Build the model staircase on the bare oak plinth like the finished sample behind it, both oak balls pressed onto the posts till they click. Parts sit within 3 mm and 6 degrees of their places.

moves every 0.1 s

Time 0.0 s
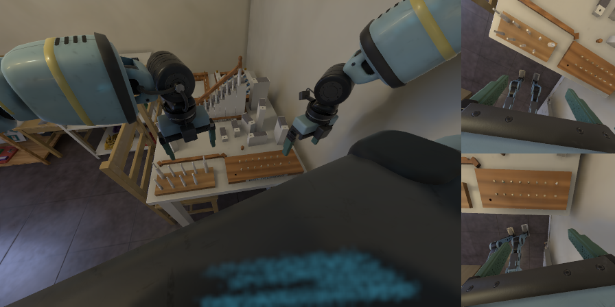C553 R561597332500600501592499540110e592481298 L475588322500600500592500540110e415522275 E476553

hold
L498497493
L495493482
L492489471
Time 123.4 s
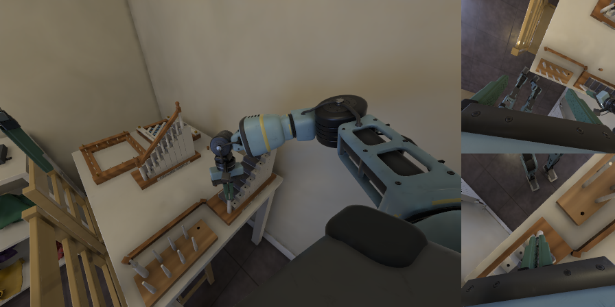C538 R501620338507596474403500474005e566540332 L422541281500600500554500584110e383510220 E471538

R500500500500500500514
hold
hold
hold
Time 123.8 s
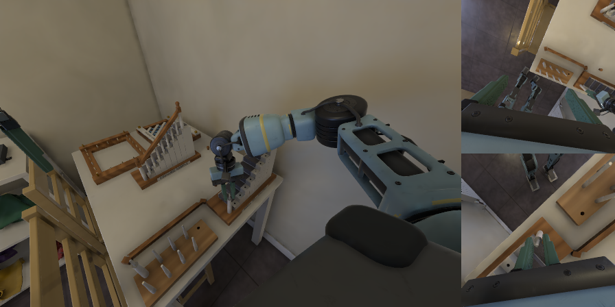C538 R501620338507596474403500474019e566540332 L422541281500600500554500584110e383510220 E471538

R500493500
R500479500
R498466499500501500500
R495457495500503500500e501476497
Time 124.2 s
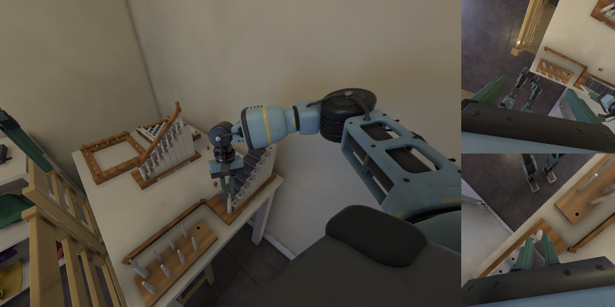C538 R501610338506596474403500475019e568536332 L422541281500600500554500584110e383510220 E471538

R487460486500505500500
R477472474500507500500
R470487465500508499507
R467500462500508499500
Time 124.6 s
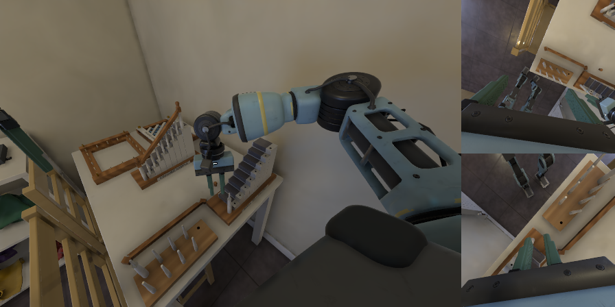C538 R490599326504597474401500486026e563528331 L422540281500600500554500584110e383510220 E471538

R467510462500508500500
R468515462500507501500
R471517465500507501500e470503497
R476519471500506500500
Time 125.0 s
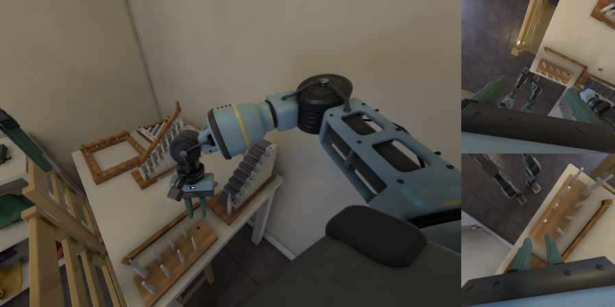C538 R476606310501597474400500497026e550529330 L422540281500600500554500584110e384510220 E471538

R483520478500504500500
R490520486
R495514494500501501500
R498507498
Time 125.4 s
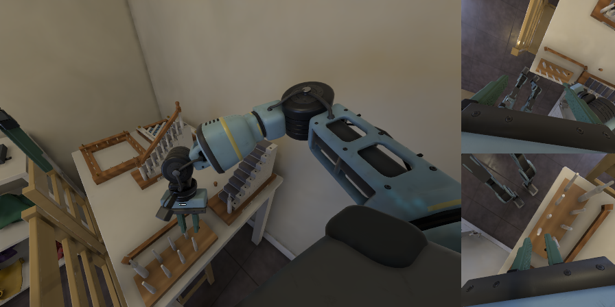C538 R472613305500597474400500500026e543533329 L422540281500600500554500584110e384510220 E471538

R500501500
R500500500500500500500
hold
R500505499
R501515497
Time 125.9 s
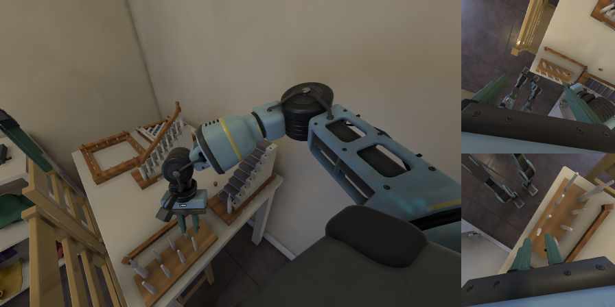C538 R472614305500597474400500500026e543533329 L422540281500600500554500584110e384510220 E471538

R501522496499500501500
R501525497
R500522498
R500517498
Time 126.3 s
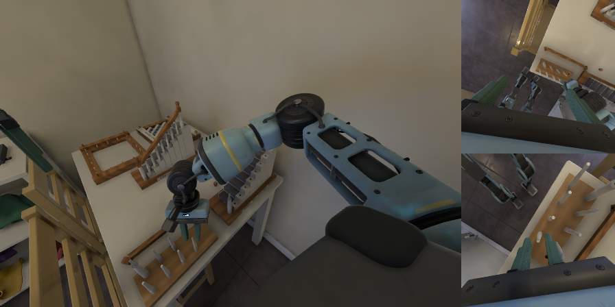C538 R473624303499596473400499500026e542539329 L422540281500600500554500584110e384510220 E471538

R500511499
hold
hold
R500500501500500500474
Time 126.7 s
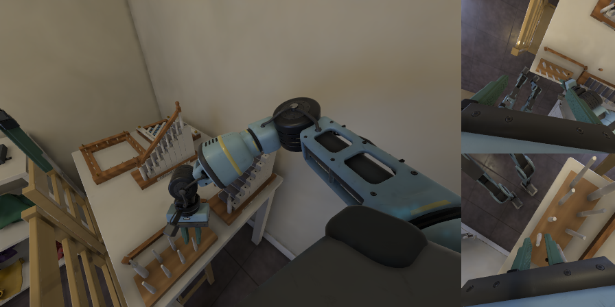C538 R473627303499596473400499500026e541541330 L422540281500600500554500584110e384510220 E471538

hold
hold
hold
hold
hold
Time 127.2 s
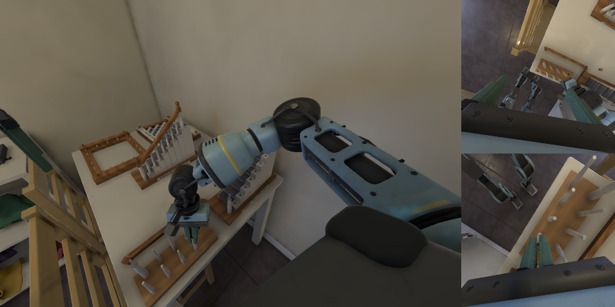C538 R473627303499596473400499500006e541541330 L422540281500600500554500584110e384510220 E471538

R500489500
R502478501
R511470503
R523467505e526475502
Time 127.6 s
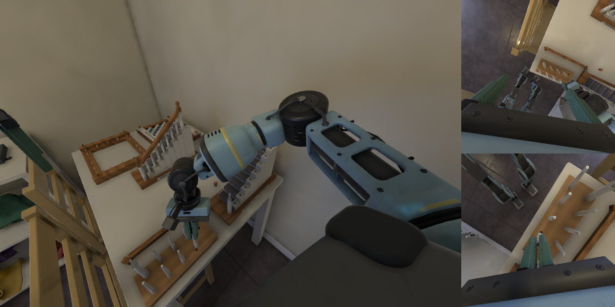C538 R475619304499596473400499500006e545536330 L422540281500600500554500584110e384510220 E471538

R534468508e536476502
R540472510
R543475513
R542476518
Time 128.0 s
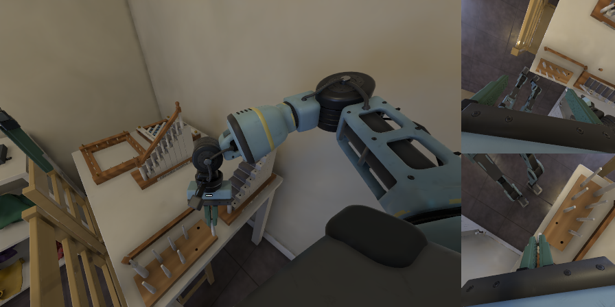C538 R491606308498596473400498500006e564528330 L422541281500600500554500584110e383510220 E471538

R536476525
R529476532
R520476539
R512479544501500499500
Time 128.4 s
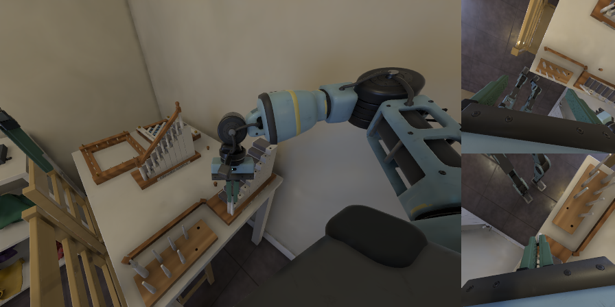C538 R504595322499596473400498500006e579525328 L422541281500600500554500584110e383510220 E471538

R506488546
R502500546e491501502
R501520536
R500535524
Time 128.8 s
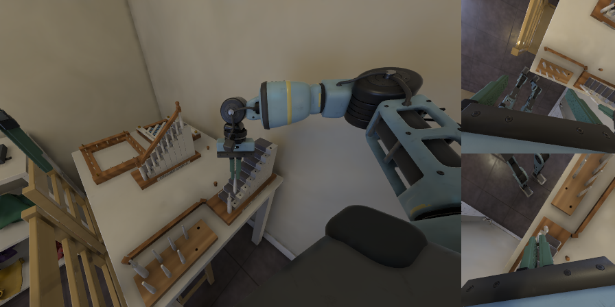C538 R507595340499596473400499500006e578527329 L422540281500600500554500584110e384510220 E471538

R500539513
R500534506
R500527502
R500519501
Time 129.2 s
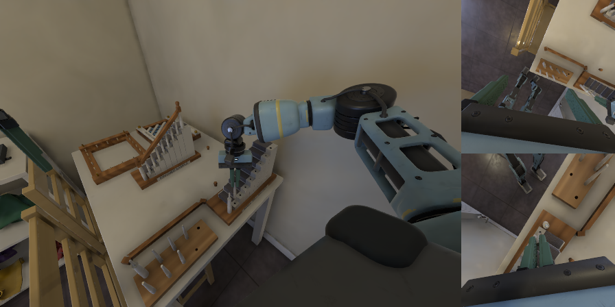C538 R507610344500597474400500500006e575534331 L422540281500600500554500584110e384510219 E471538

R500510500
hold
hold
hold
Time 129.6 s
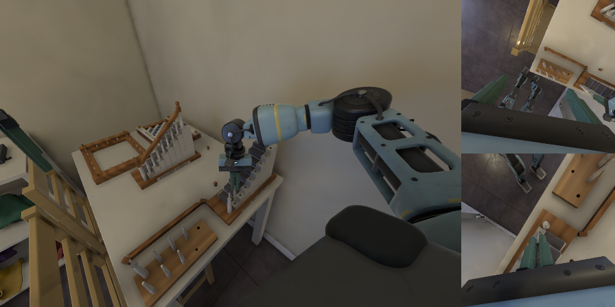C538 R507613344499597474400499500006e574535331 L422540281500600500554500584110e384510220 E471538

R500505500
R501510500
R501509500
R500505500
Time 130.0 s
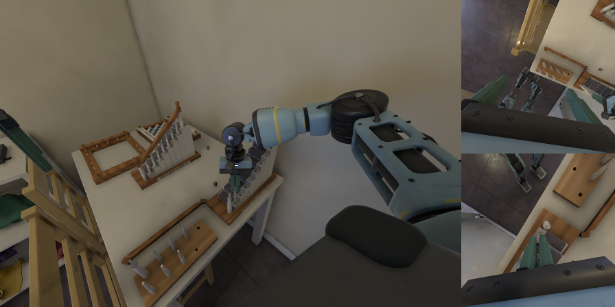C538 R507616344499597474400499500006e574537331 L422540281500600500554500584110e384510219 E471538

R500504499
R500504499
R500505500
R500505500
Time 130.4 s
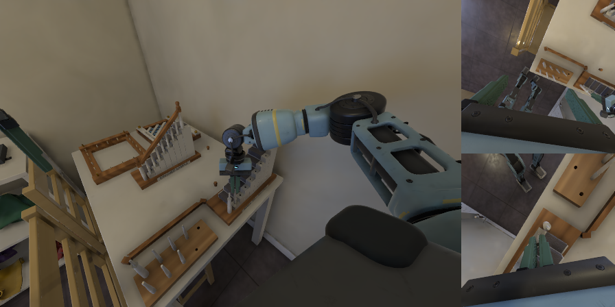C538 R507618344499597474400499500006e574538331 L422540281500600500554500584110e384510220 E471538

R500504500
R500503500
R500504500
R500504500
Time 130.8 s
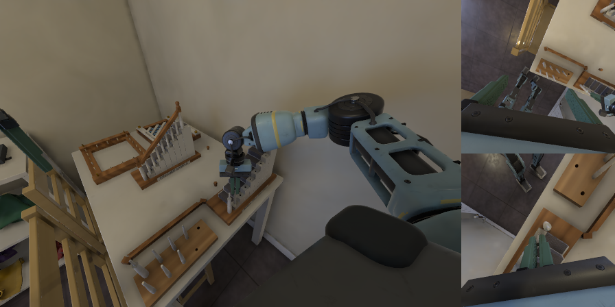C538 R507620344499597474400499500006e574539331 L422540281500600500554500584110e384510220 E471538

R500503500
hold
hold
R500501500500500500513
hold
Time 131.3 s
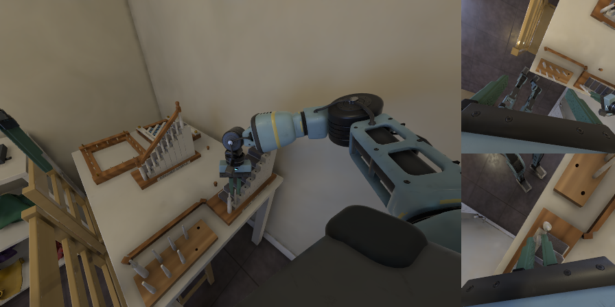C538 R507620344500597474400500500014e573539331 L422540281500600500554500584110e384510220 E471538

hold
hold
R500493500
R500480500
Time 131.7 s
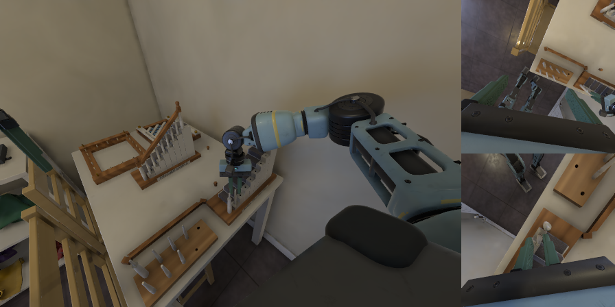C538 R507618344499597474400499500019e574538331 L422540281500600500554500584110e384510219 E471538

R497468498e501483498
R492461494e499478497
R482464489
R471474481
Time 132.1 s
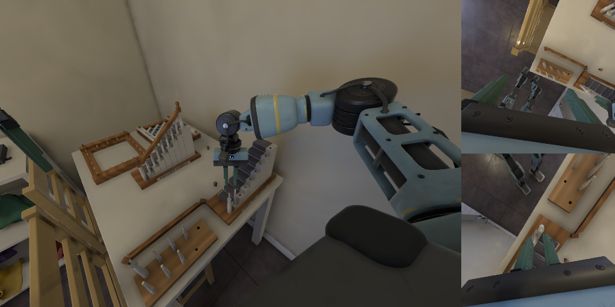C538 R501603340499597474400499500019e573531330 L422540281500600500554500584110e383510220 E471538

R464485476500500499507
R460496474
R459503474
R460508473
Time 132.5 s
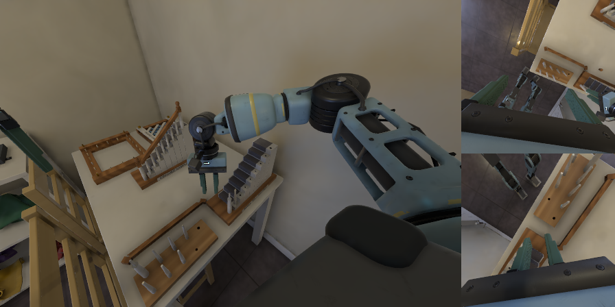C538 R484601329500597474400500500026e559529331 L422540281500600500554500584110e384510220 E471538

R461511473e461502496
R462513474
R465514476
R471516480
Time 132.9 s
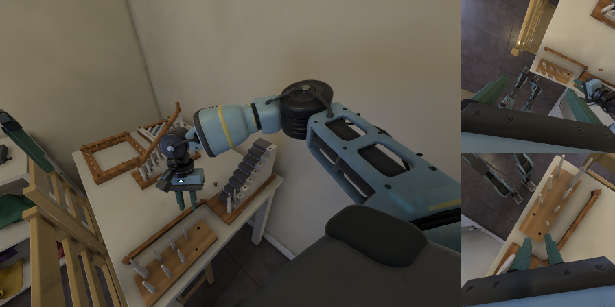C538 R468608318500597474400500500026e542532329 L422541282500600500554500584110e383510220 E471538

R479516485
R488517490
R495513495500499500500
R498506499
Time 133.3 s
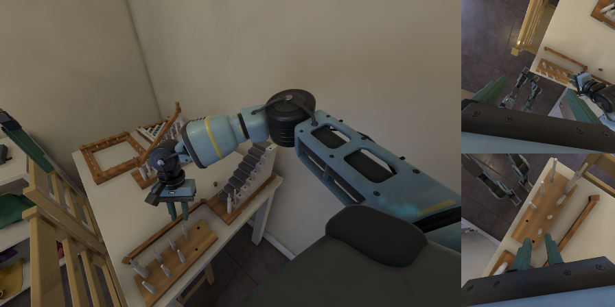C538 R463613315501597474400500499026e535536327 L422541282500600500554500584110e383510220 E471538

hold
hold
R501500500
R501505499500501501500
R500515498
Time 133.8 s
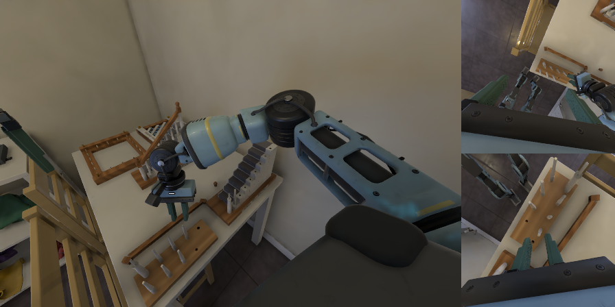C538 R463615315500597474400500500026e535536327 L422541282500600500554500584110e383510220 E471538

R500523497499500501500
R499525497499500501500
R500522498
R500516498500500501500
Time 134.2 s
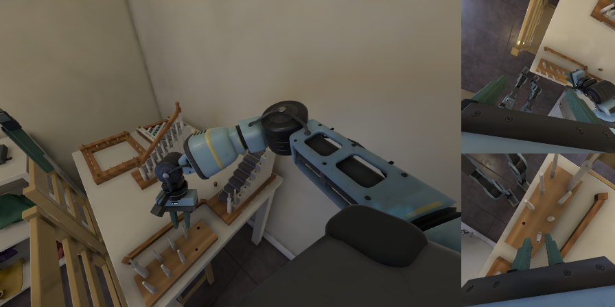C538 R463625313499596473400499500026e534542327 L422541282500600500554500584110e383510220 E471538

R500510499
hold
hold
R500500500500500500474
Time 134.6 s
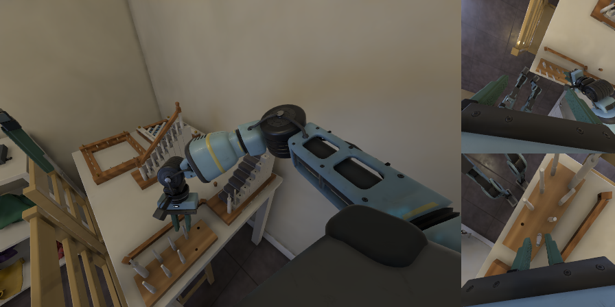C538 R463627313498596473400498500026e534544327 L422541282500600500554500584110e383510220 E471538

hold
hold
hold
hold
hold
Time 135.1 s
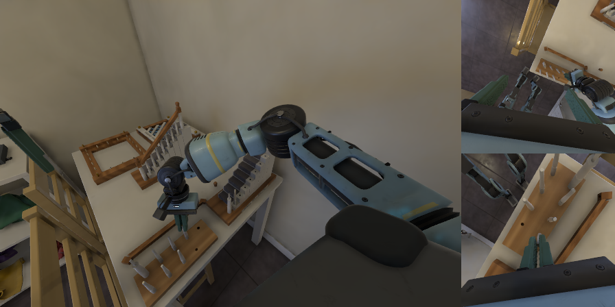C538 R463627313498596473400498500006e534544328 L422541282500600500554500584110e383510220 E471538

R500490501
R501479503
R505472513
R509471524
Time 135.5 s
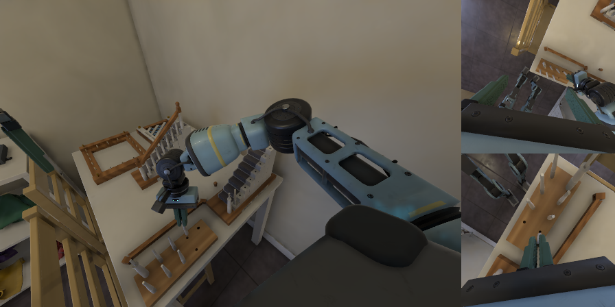C538 R464620316498596473400498500006e536540328 L422541282500600500554500584110e383510220 E471538

R512476536
R516482543500500499500
R520487545
R523488544
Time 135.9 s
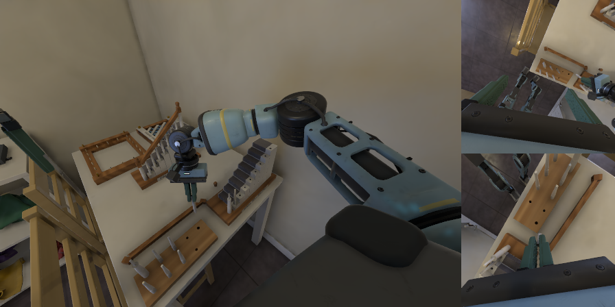C538 R471611333499596473400499500006e543537330 L422541282500600500554500584110e383510220 E471538

R530489538
R537488531e527492505
R543488523500500499500e534488503
R547489514
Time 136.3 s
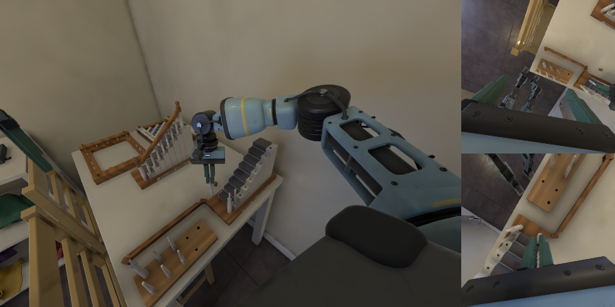C538 R487605346499596473400499500006e555534331 L422540281500600500554500584110e384510220 E471538

R547490508
R546495504500500499500
R540499503
R532505502
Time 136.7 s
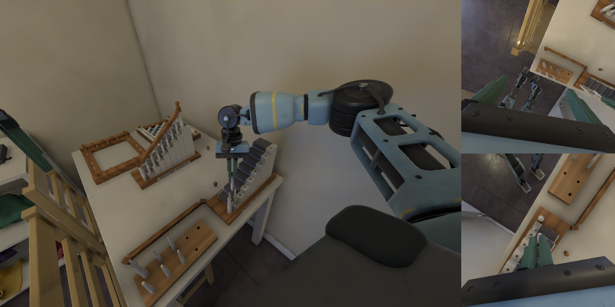C538 R506603349499596474400499500006e573532330 L422540281500600500554500584110e383510220 E471538

R521510501
R510512501
R503509500
hold
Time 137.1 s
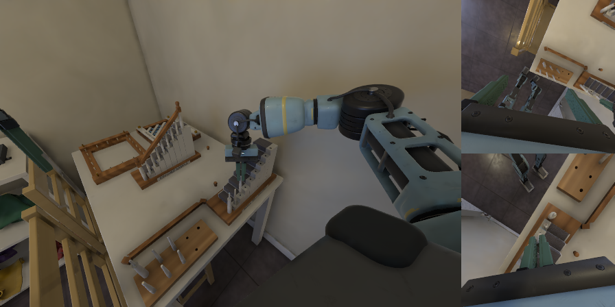C538 R512607349500596473400500500006e578534330 L422540281500600500554500584110e383510220 E471538

R500500500
hold
R500501500
R500505501
R500509501
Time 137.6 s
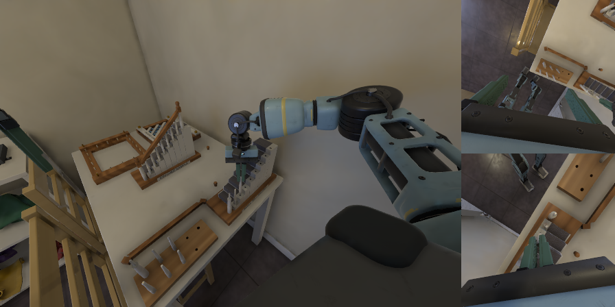C538 R513608350500596473400500500006e578534330 L422540281500600500554500584110e384510220 E471538

R500508500
R500505500
R500504500
R500504500
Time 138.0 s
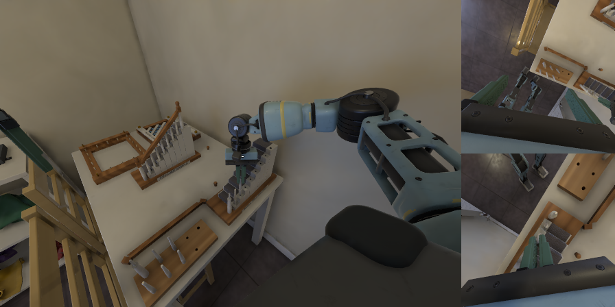C538 R512611350500596473400500500006e578536330 L422540281500600500554500584110e384510220 E471538

R500505500
R500506500
R500505500
R500503500
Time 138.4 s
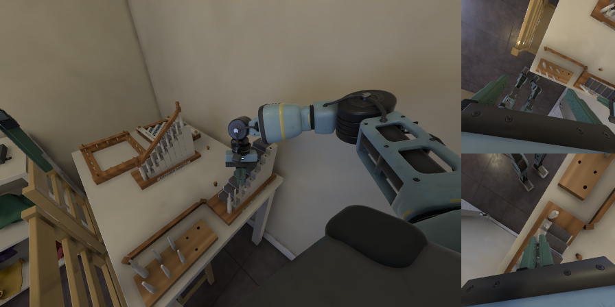C538 R513613349500596473400500500006e577537330 L422540281500600500554500584110e384510220 E471538

R500503500
R500504500
hold
hold
R500502500500500500513
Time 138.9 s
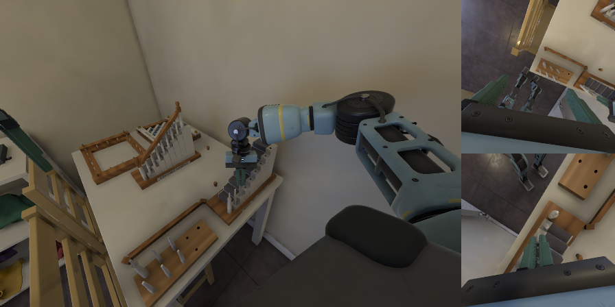C538 R512614350500596473400500500006e577537331 L422540281500600500554500584110e384510220 E471538

hold
hold
hold
R500491500
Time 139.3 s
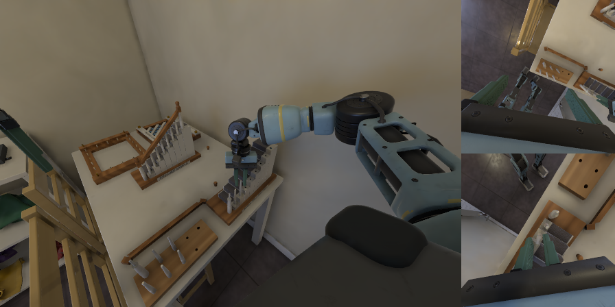C538 R513614349500596473400500500019e577537331 L422540281500600500554500584110e384510219 E471538

R500477500
R496465496e502481497
R490459489e500477496
R480465478
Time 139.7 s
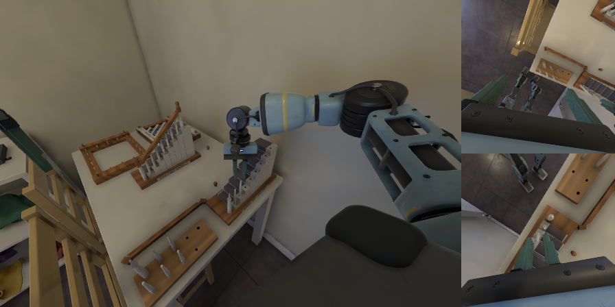C538 R510601347500596474400500500019e578530329 L422540281500600500554500584110e383510220 E471538

R472479468
R466492463501500500507
R465501462
R465506461e472495501
